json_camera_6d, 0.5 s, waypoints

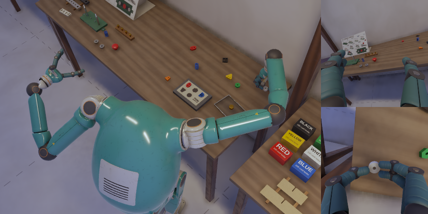R 534 -94 1698, 10 56 82, -85 -39 37, 18, tips 0 -19 130, 12 16 131, -12 16 130. L -453 -230 1698, 64 -63 44, 74 67 -11, 126, tips 0 75 145, 12 -74 147, -12 -74 147. Base. Camera 1445, -10 -56 -82
{"right": {"position": [0.534, -0.094, 1.698], "rotation": [-0.524, 0.730, -0.439, -0.846, -0.387, 0.366], "gripper": 0.018, "thumb": [0.000, -0.019, 0.130], "index": [0.012, 0.016, 0.131], "middle": [-0.012, 0.016, 0.130]}, "left": {"position": [-0.453, -0.230, 1.698], "rotation": [0.222, -0.393, -0.892, 0.738, 0.666, -0.110], "gripper": 0.126, "thumb": [0.000, 0.075, 0.145], "index": [0.012, -0.074, 0.147], "middle": [-0.012, -0.074, 0.147]}, "base": [0.000, 0.000, 0.000]}

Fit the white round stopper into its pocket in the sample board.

{"right": {"position": [0.404, -0.106, 1.681], "rotation": [-0.327, 0.794, -0.512, -0.940, -0.219, 0.261], "gripper": 0.003, "thumb": [0.000, -0.016, 0.128], "index": [0.012, 0.012, 0.130], "middle": [-0.012, 0.014, 0.129]}, "left": {"position": [-0.453, -0.230, 1.698], "rotation": [0.222, -0.393, -0.892, 0.738, 0.666, -0.110], "gripper": 0.126, "thumb": [0.000, 0.075, 0.145], "index": [0.012, -0.074, 0.147], "middle": [-0.012, -0.074, 0.147]}, "base": [0.000, 0.000, 0.000]}
